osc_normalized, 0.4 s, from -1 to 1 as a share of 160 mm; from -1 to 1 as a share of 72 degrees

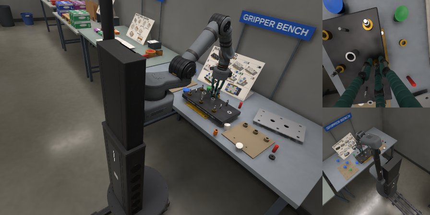R 594 -7 72, 0 0 -100, 86 51 0, 24. Base. Camera -408 -629 748, 53 61 -59, 79 -60 8

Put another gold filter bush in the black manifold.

[0.000, 0.000, -0.039, 0.000, 0.000, 0.000, 0.39, 0.000, 0.000, 0.000]
